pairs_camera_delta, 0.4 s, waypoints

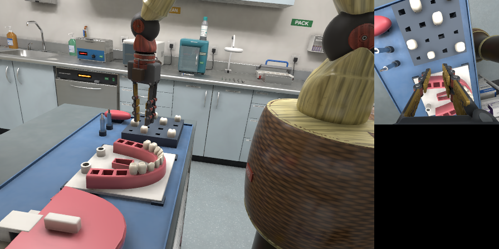R -146 -26 783, -9 92 37, 94 21 -27, 33. Base. Camera 404, 10 -92 -38

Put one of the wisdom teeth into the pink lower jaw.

position x=-5 y=+4 z=+51 rotation rx=+1.6 ry=-11.6 rz=-4.4 | base forward=+1 left=+0 turn_left=+0.0
